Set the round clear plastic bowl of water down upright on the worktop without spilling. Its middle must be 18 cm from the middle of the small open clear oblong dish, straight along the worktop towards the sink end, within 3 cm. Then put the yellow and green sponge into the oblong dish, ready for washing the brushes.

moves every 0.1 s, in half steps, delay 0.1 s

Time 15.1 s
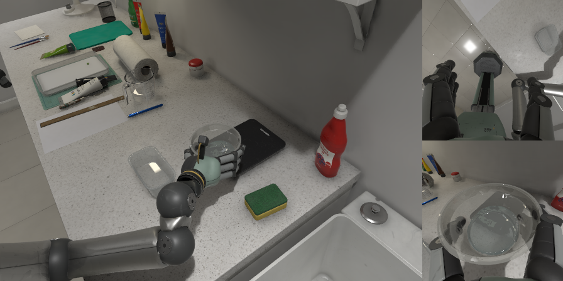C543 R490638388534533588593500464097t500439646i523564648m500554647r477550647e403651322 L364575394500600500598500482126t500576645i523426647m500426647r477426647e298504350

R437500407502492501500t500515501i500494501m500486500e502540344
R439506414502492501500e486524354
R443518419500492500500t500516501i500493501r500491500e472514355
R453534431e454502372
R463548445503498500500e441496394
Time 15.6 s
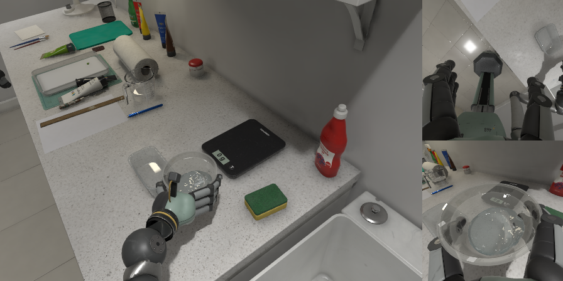C543 R474640365528533590595500470096t500440646i523563648m500554647r477549647e401661281 L364575393500600500598500482126t500576645i523426647m500426647r477426647e298504350

R474544462t500517501m500485500e450492423
R482532474e469490447
R490516487e487494473
Re497498492
R498498499
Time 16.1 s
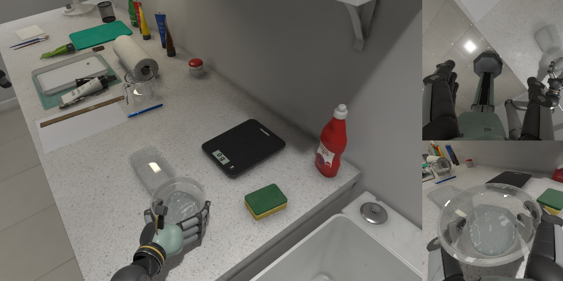C543 R468651356527532591596500471096t500440645i523562647m500553647r477549647e390659262 L364575393500600500598500482126t500576645i523426647m500426647r477426647e298504350

hold
hold
hold
hold
hold
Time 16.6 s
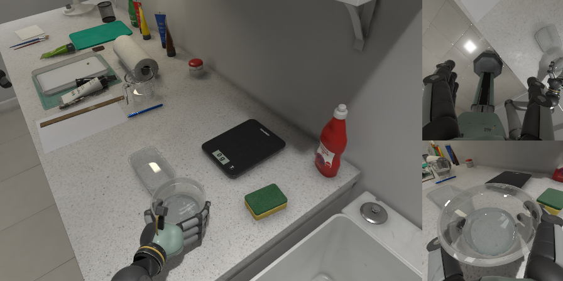C543 R468651356527532591596500471096t500440645i523562647m500553647r477549647e390659261 L364575393500600500598500482126t500576645i523426647m500426647r477426647e298504350

hold
hold
hold
hold
hold
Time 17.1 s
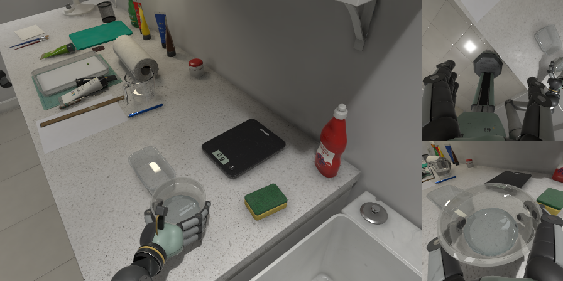C543 R468651356527532591596500471096t500440645i523562647m500553647r477549647e390659261 L364575393500600500598500482126t500576645i523426647m500426647r477426647e298504350

hold
hold
R497514497
R500530497
R501538496
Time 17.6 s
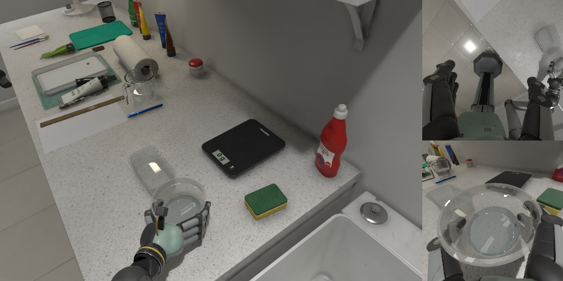C543 R468653356527532591596500471096t500440645i523562647m500553647r477549647e388660262 L364575393500600500598500482126t500576645i523426647m500426647r477426647e298504350

R501538496
R498530496
R497518497
R497512497
hold
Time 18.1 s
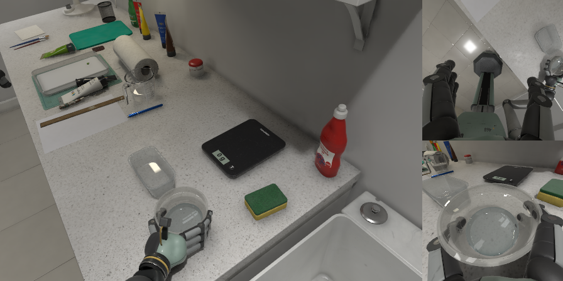C543 R469660356528531591596499471096t500440645i523562647m500553647r477549647e385659262 L364575393500600500598500482126t500576645i523426647m500426647r477426647e298504350

hold
hold
R498512499t500513501i500495501m500489500r500493500
Rt500504501i500498500m500496500r500498500
Rt500499500i500501500m500501500r500501500
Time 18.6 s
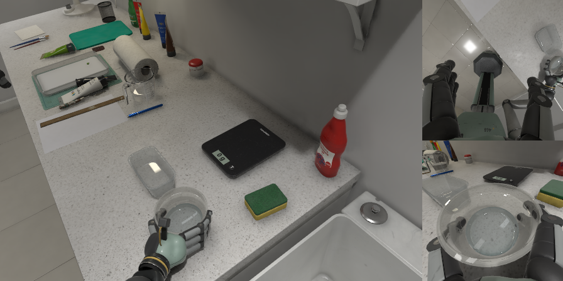C543 R469660356528531591596498471096t500440645i523562647m500553647r477549647e385659262 L364575393500600500598500482126t500576645i523426647m500426647r477426647e298504350

hold
Ri500501500m500501500r500501500
Rt500501500r500502500
Rt500499501i500502501m500503501r500504501
Rt500496500i500505501m500509500r500511500
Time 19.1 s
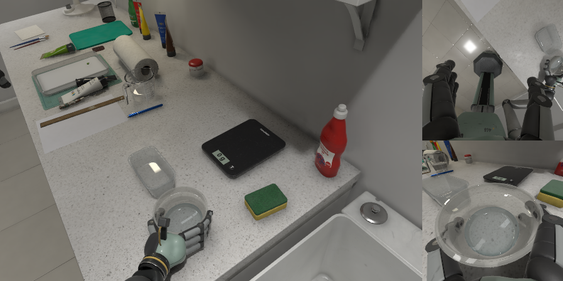C543 R469660356528531591596498471102t500436644i523565647m500556646r477550647e384660263 L364575393500600500598500482126t500576645i523426647m500426647r477426647e299504350

Rt500492500i500509499m500513500r500517500
Rt500491500i500515495m500513499r500529497
Rt500491500i500518492m500512499r500534495
Rt500491498i500520488m500511497r500535489
R504510495i500509494r500527488
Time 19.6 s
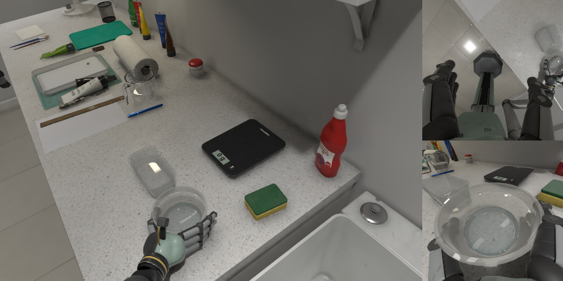C543 R468660356528531591596498472126t500426644i523581643m500571646r477568648e384660263 L363575393500600500598499482126t500576645i523426647m500426647r477426647e298504350

Rt500495498i500500499r500518489
Ri500495502
Rt500498499i500494503r500505496
Rr500501499
Ri500496503r500498501
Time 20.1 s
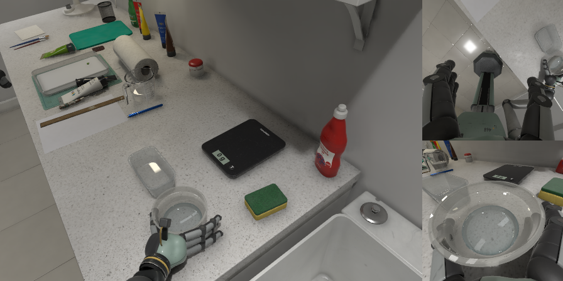C543 R469661356527532591596498472126t500419642i523585639m500578644r477592637e385660262 L364575393500600500598500482126t500576645i523426647m500426647r477426647e299504350

Rt500501500r500497501
Ri500497502r500495503
Ri500497502r500492504
Ri500496502r500490505
Rr500489506
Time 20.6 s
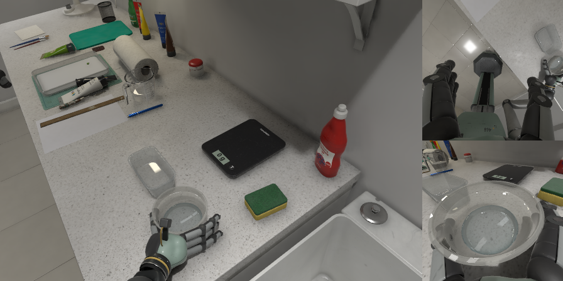C543 R469661356528532591596498472126t500420642i523582642m500579644r477590638e385660262 L364575393500600500598500482126t500576645i523426647m500426647r477426647e299504350

Ri500498501r500488506
Rr500487506
Rr500486506
Rr500485506
Rr500485506
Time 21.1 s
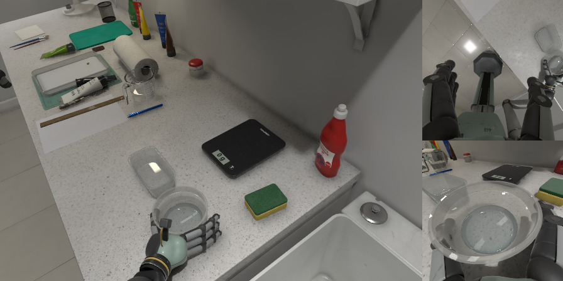C543 R469661356528532591596498471126t500420642i523579644m500579644r477585641e385659262 L364575393500600500598500482126t500576645i523426647m500426647r477426647e298504350

R494504500r500485506
Rr500486506
Rr500486506
Rr500486506
R494504498
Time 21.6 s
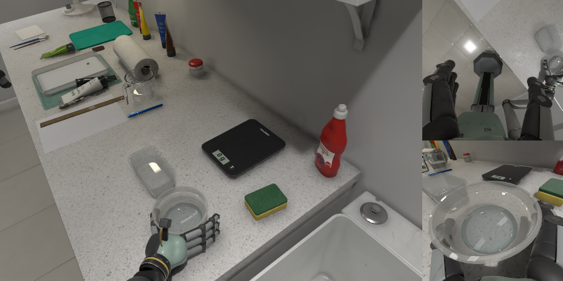C543 R469661356529532590596498471126t500420642i523579644m500579644r477580643e385659262 L364575393500600500598500482126t500576645i523426647m500426647r477426647e298504350

R489500482
R484492463r500489505
R481476445
R480458438r500498501e495484456
R488432453r500507497e521480444
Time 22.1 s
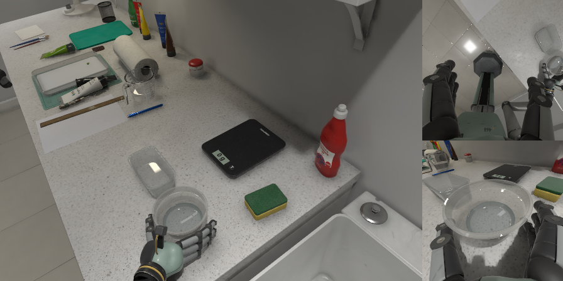C543 R467658349528532591596499471126t500420642i523579644m500579644r477568648e383658257 L364575394500600500598500482126t500576645i523426647m500426647r477426647e298504350

R500410476499498502500r500510496e563474433
R527408502490494499500r500510496
R553422521481490497500
R575444532475488495500
R582464536471486494500
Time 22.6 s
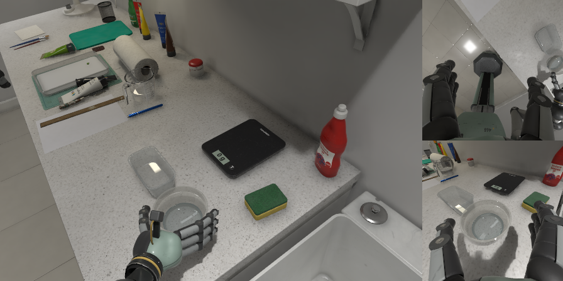C543 R473636346523541588597496476126t500420642i523579644m500579644r477578645e417647243 L364575393500600500598500482126t500576645i523426647m500426647r477426647e298504350

R581474535468484494500e674398499
R572480530468484494500e651374490
R563488525467484493500e629364494
R556494524468486491500e607366507
R551500523468486491500e589382531
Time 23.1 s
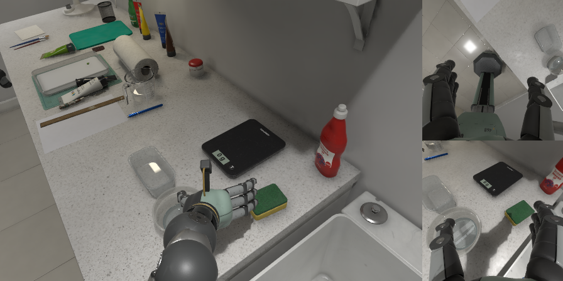C543 R494632354514564575599487494126t500420642i523579644m500579644r477579644e456615243 L364575393500600500598500482126t500576645i523426647m500426647r477426647e298504350

R550502524467484493500
R546506521467484493500
R543508518467484493500
R540508518468484494500
R538508517468486494500
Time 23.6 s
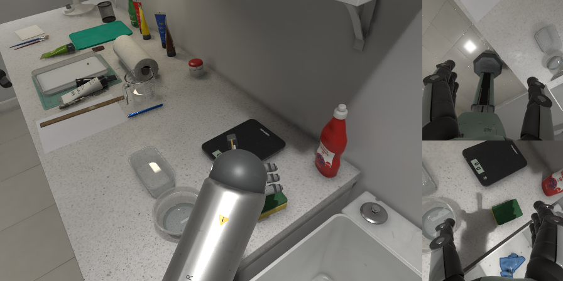C543 R506635360508582556598482512126t500420642i523579644m500579644r477579644e471594256 L364575394500600500598500482126t500576645i523426647m500426647r477426647e298504350

R538510517467486493500
R538510517468484491500
R537508518468484491500
R534508516471486494500e497414602
R526504512478490495500
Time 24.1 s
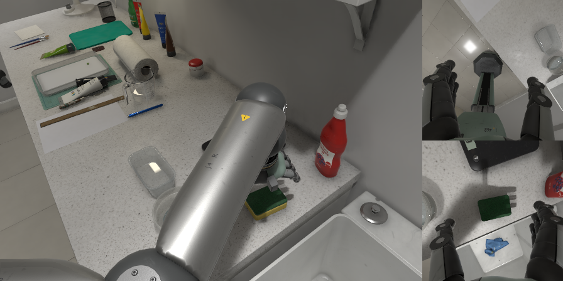C543 R517639365507595530593483532126t500420642i523579644m500579644r477579644e477570279 L364575393500600500598500482126t500576645i523426647m500426647r477426647e298504350

R519498506485494495500
R506500500493496496500
hold
R498498496
hold
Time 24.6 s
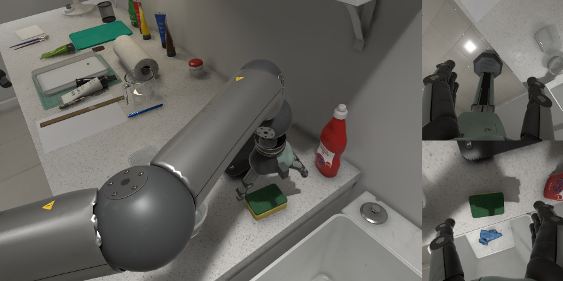C543 R522640367508598518591485539126t500420642i523579644m500579644r477579644e475560292 L364575393500600500598500482126t500576645i523426647m500426647r477426647e297504350

hold
Rt500500501r500503498
Rt500502501i500498501m500498501r500511494
Rt500504502i500496502m500497502r500517490
R497496497t500505503i500496503m500496503r500519488
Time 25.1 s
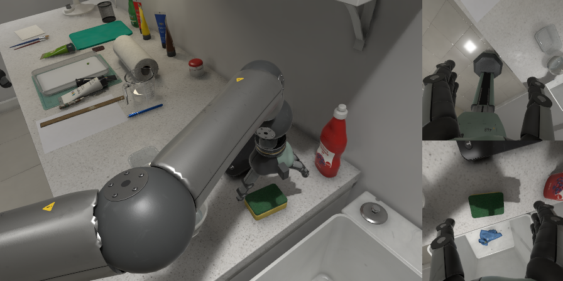C543 R522640367508598518591485539126t500420642i523579644m500578644r477582643e475561292 L364575394500600500598500482126t500576645i523426647m500426647r477426647e298504350

Rr500514490
Ri500498501r500509493
hold
Ri500499500m500499500
R497500497t500502500i500498500m500498500
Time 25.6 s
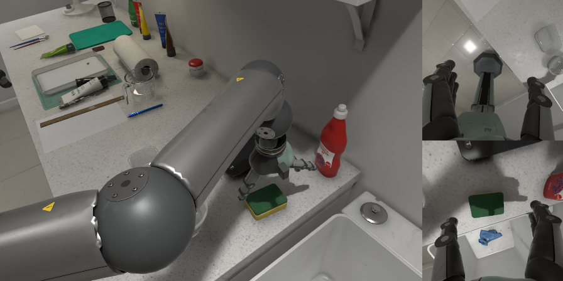C543 R522640367508598518591485539126t500424645i523574647m500575647r477602629e475560292 L364575393500600500598500482126t500576645i523426647m500426647r477426647e298504350

R496510499499500502500t500505500i500495500m500495500e497492513
R494526498t500508500i500495500m500492500e497492519
R494540498497498500500t500504500i500495500m500496500
R494550498496498502500t500503500i500495500m500496500
R494548498t500502500i500496500m500497500
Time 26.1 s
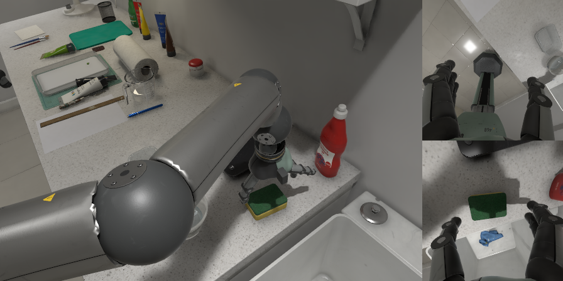C543 R521646367507598517591486540118t500431646i523568647m500567647r477603629e475560294 L364575393500600500598500482126t500576645i523426647m500426647r477426647e298504350

R496542499500498500500
R497534497i500501500m500501500e498504514
R495528496500500500500t500502500i500497500m500498500r500499501e497500516
R497522497t500499499i500500499m500500499r500500501
R497522497t500500499i500499500m500501500
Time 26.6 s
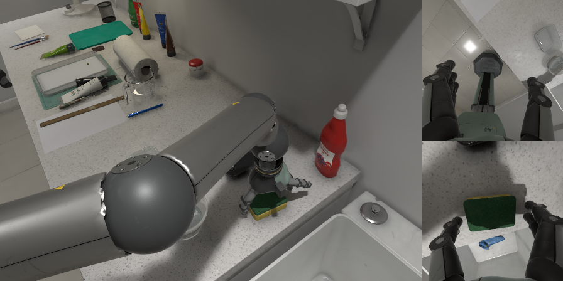C543 R521658367506599515590488541113t500434646i523564647m500564647r477602629e475562298 L364575393500600500598500482126t500576645i523426647m500426647r477426647e297504350

R497512497t500507501i500495501m500496501r500497502
Rt500501500i500501500m500500499r500499500
Ri500501500m500499500r500502498
Rt500498499r500502498
Rt500500499i500499500m500499500r500504496
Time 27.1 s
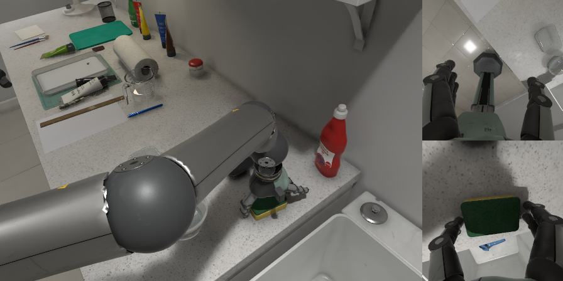C543 R521661367506599516590488541110t500435646i523563647m500563647r477599633e475563298 L364575393500600500598500482126t500576645i523426647m500426647r477426647e298504350

Rt500504500i500495500m500495500
Rt500508500i500492500m500491500
Rt500510500i500490500m500490500
Rt500510500i500489500m500489500
Ri500490500m500496500
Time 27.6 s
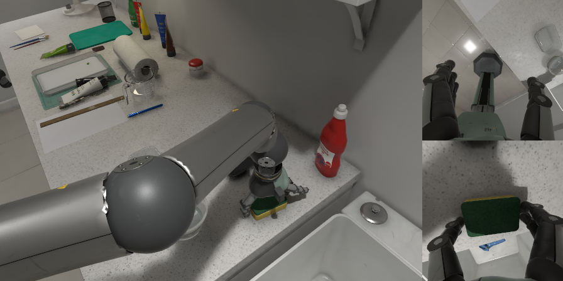C543 R521661367506599516590488541097t500441645i523556647m500556647r477598633e475563298 L364575393500600500598500482126t500576645i523426647m500426647r477426647e298504350

Rt500506500i500495500m500495500
Rt500507500i500496500m500495500
Rt500504500
hold
Rt500504500
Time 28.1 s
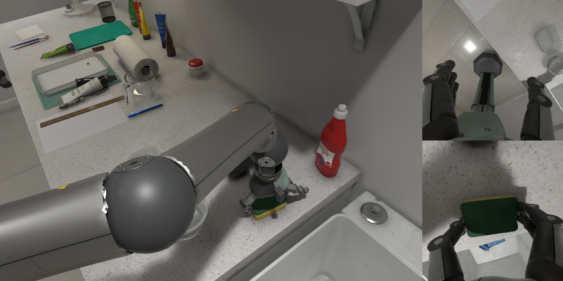C543 R521661367506599516590488541085t500447645i523549647m500550647r477598633e475563298 L364575393500600500598500482126t500576645i523426647m500426647r477426647e298504350

Rt500505500
Rt500501500i500499500m500499500
Rt500504500i500496500m500496500r500504497
Rt500508500i500493500m500493500r500501500
Rt500510500i500492500m500491500r500496503
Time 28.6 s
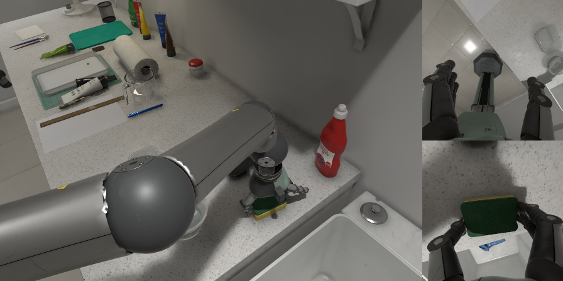C543 R521661367506599516590488541085t500447645i523549647m500550647r477598633e475563298 L364575393500600500598500482126t500576645i523426647m500426647r477426647e298504350

R497496497t500510500i500492500r500493506
R494480500501498498500t500509500i500493500m500492500r500493505
R492460501501496498500t500509500i500493500r500496503
R486434501503494497500t500507500r500497502
R482414503501490496500t500505500i500496500m500495500r500496503
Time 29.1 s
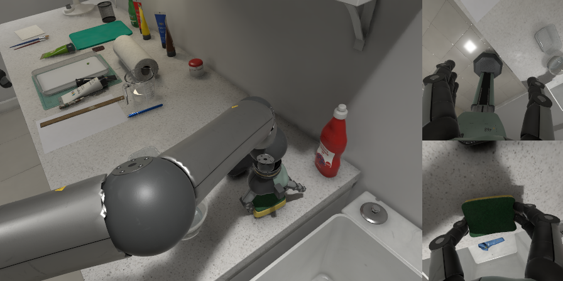C543 R520657367506598516590487542074t500453645i523544647m500545647r477591638e475561296 L364575393500600500598500482126t500576645i523426647m500426647r477426647e298504350

R475404505501486496500r500499500
R465406510502480494500t500503500m500497500r500502499
R454426514501472496500i500498500r500505496
R446448517500466497500t500502500m500498500r500508494
R443468520500464497500i500499500r500508494e493474502
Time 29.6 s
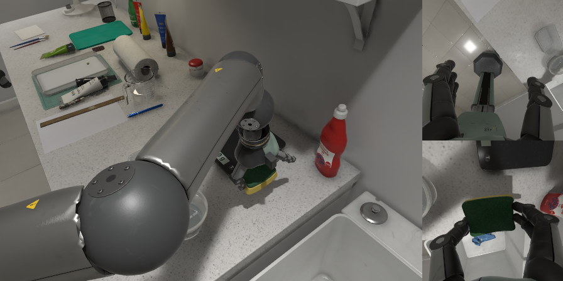C543 R511633371508598520579482559073t500453645i523543647m500544647r477589640e474554289 L364575393500600500598500482126t500576645i523426647m500426647r477426647e298504350

R442484519500464497500t500502500r500508494
R441488520500464497500t500502500m500498500r500508494
R442490519500464497500
R442490519500464497500r500505496
R441492520500464497500
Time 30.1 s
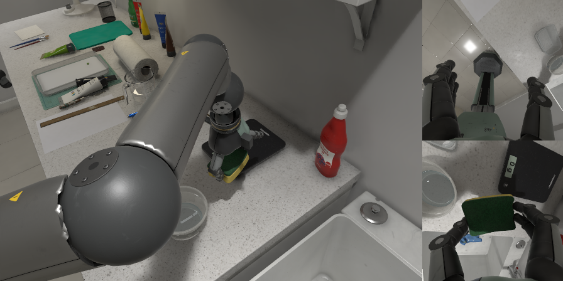C543 R498630376504598522556480580076t500451645i523544647m500545647r477597634e473551290 L364575393500600500598500482126t500576645i523426647m500426647r477426647e298504350

R441494520501462498500r500502498
R441498520500462500500t500503500i500498500
R443500520498464499500
R443500520500464497500r500502498
R441500520500464497500
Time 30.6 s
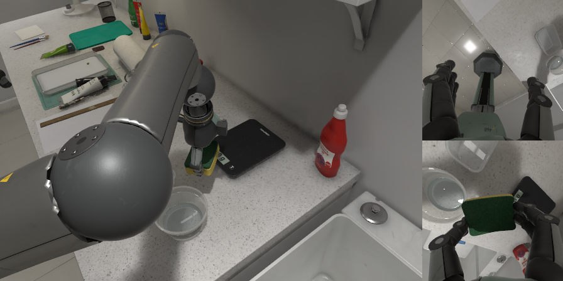C543 R482629382499598521525479595077t500451645i523544647m500545647r477598633e472546294 L364575393500600500598500482126t500576645i523426647m500426647r477426647e298504350

R442504519500464497500
R441506520501464498500
R442506519501464498500
R443506520500464497500
R442508522500462497500
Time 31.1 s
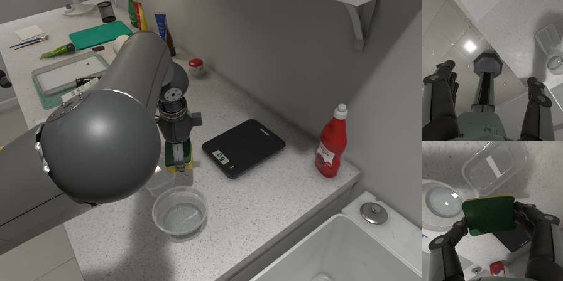C543 R467631388494598520491479597077t500451645i523544647m500545647r477597634e469542300 L364575393500600500598500482126t500576645i523426647m500426647r477426647e298504350

R442510522500464497500
R441510520500464497500
R445508519501464498500
R449506517501466498500
R460504513501476498500
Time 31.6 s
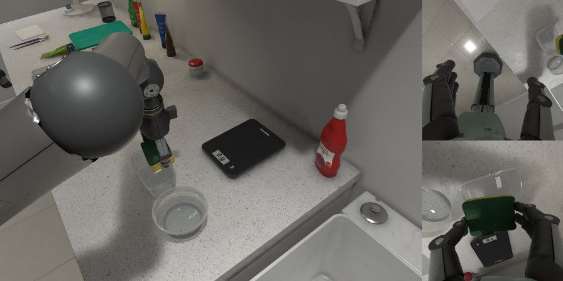C543 R451634394491598517457480588077t500451645i523544647m500545647r477597634e464538310 L364575394500600500598500482126t500576645i523426647m500426647r477426647e298504350

R472504508501484498500e493504520
R485500503500492500500
hold
hold
hold
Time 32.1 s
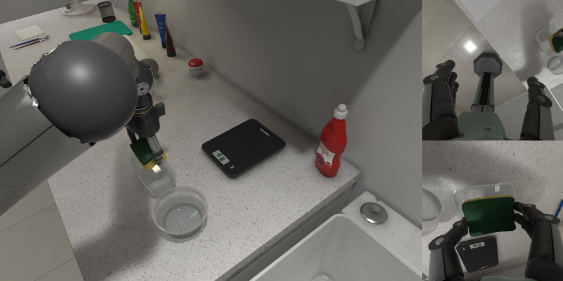C543 R445635397489598516445481582077t500451645i523544647m500545647r477597634e463538314 L364575393500600500598500482126t500576645i523426647m500426647r477426647e298504350

R497514497
R494532498
R493546499501498498500
R493552499
R494550498
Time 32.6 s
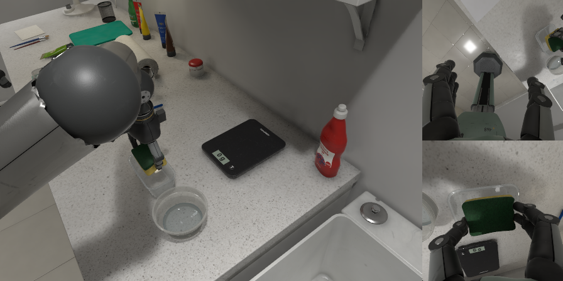C543 R445643397489598516445481581077t500451645i523544647m500545647r477597634e463542317 L364575393500600500598500482126t500576645i523426647m500426647r477426647e298504350

R497540497500500500500
R497534497
R497530497
R498526499
R498522499
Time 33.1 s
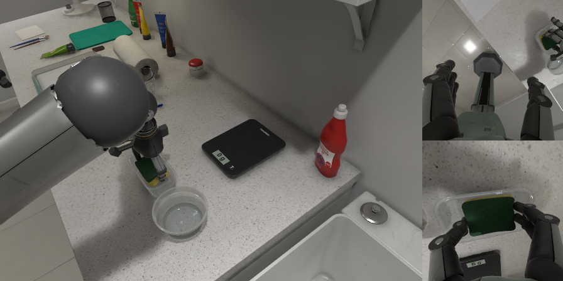C543 R444654397489598516445481581077t500451645i523544647m500545647r477597634e463546320 L364575393500600500598500482126t500576645i523426647m500426647r477426647e298504350

R498512499
hold
hold
hold
Rt500502500i500499500m500499500r500503498
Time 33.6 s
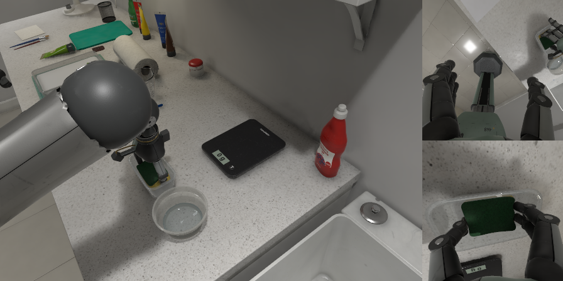C543 R444657397489598516445481581077t500451645i523544647m500545647r477597634e463547321 L364575393500600500598500482126t500576645i523426647m500426647r477426647e298504350

Rt500497500i500505500m500505500
Rt500491500i500512500m500511500r500504496
Rt500490500i500512500m500511500r500504497
Rt500492500i500510500m500509500
Ri500505500
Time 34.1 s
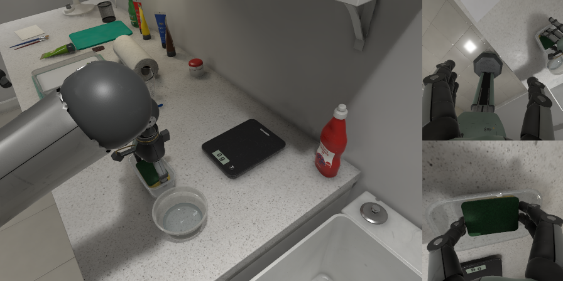C543 R444657397489598516445481581093t500444645i523554647m500555647r477601631e463547321 L364575393500600500598500482126t500576645i523426647m500426647r477426647e298504350

Rt500498500m500502500
hold
hold
hold
hold
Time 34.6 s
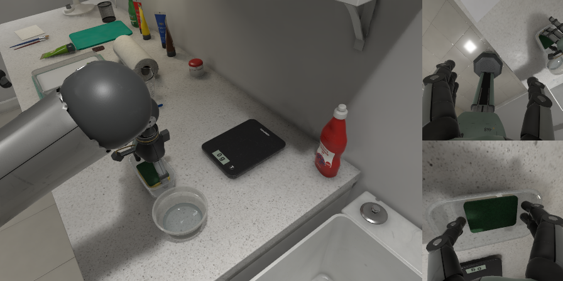C543 R444657397489598516445481581102t500440645i523559647m500559647r477602629e463547321 L364575393500600500598500482126t500576645i523426647m500426647r477426647e298504350

hold
R496480499
R496462499
R497446497501500498500
R495438493503500497500
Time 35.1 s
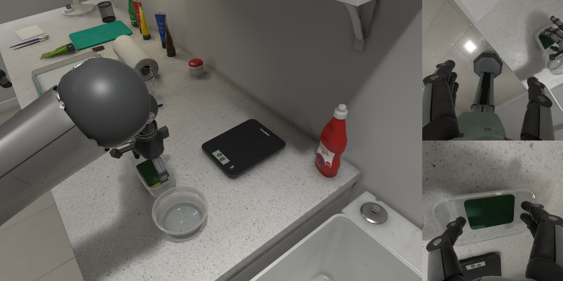C543 R444653397489598516445480581102t500440645i523559647m500559647r477602629e463545319 L364575394500600500598500482126t500576645i523426647m500426647r477426647e298504350

R490428487510500495500
R488422480516500493500
R488426477518500492500
R488438477518500492500
R489454482514500493500
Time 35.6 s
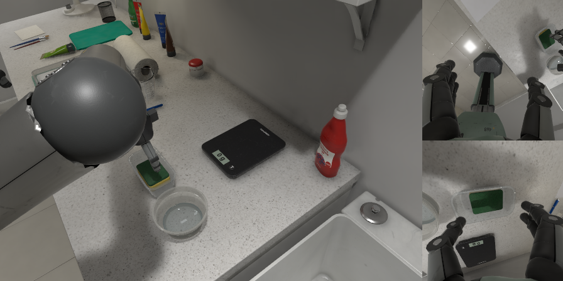C543 R443634393494596527443475579102t500440645i523559647m500559647r477602629e466539306 L364575393500600500598500482126t500576645i523426647m500426647r477426647e298504350

R492470488510500495500e508504475
R494486495e505506491
hold
hold
hold
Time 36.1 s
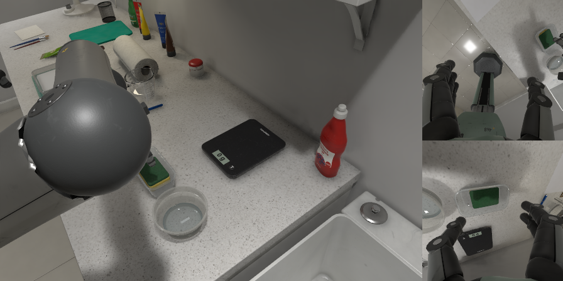C543 R441627391498594534442471576102t500440645i523559647m500559647r477602629e468539299 L364575394500600500598500482126t500576645i523426647m500426647r477426647e298504350

R497496497
hold
hold
hold
hold
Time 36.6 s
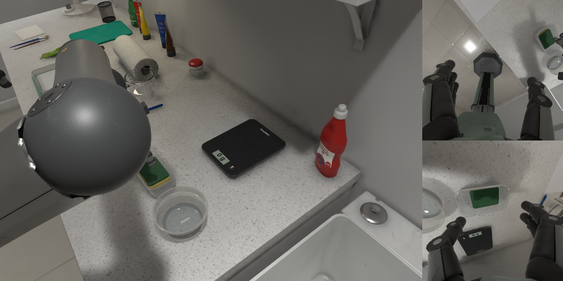C543 R441627391498594534442471576102t500440645i523559647m500559647r477602629e468539299 L364575393500600500598500482126t500576645i523426647m500426647r477426647e298504350

hold
hold
hold
hold
hold
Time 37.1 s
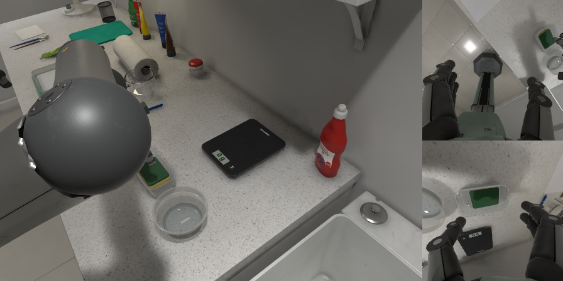C543 R441627391498594534442471576102t500440645i523559647m500559647r477602629e468539299 L364575393500600500598500482126t500576645i523426647m500426647r477426647e298504350

hold
hold
hold
hold
hold
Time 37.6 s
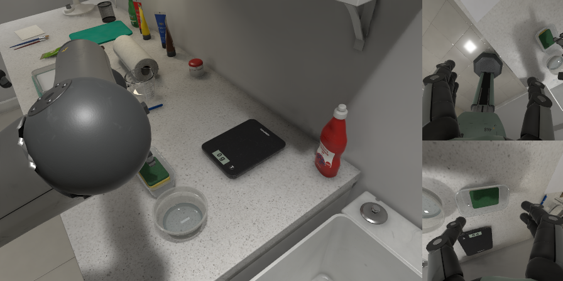C543 R441627391498594534442471576102t500440645i523559647m500559647r477602629e468539299 L364575393500600500598500482126t500576645i523426647m500426647r477426647e298504350

done
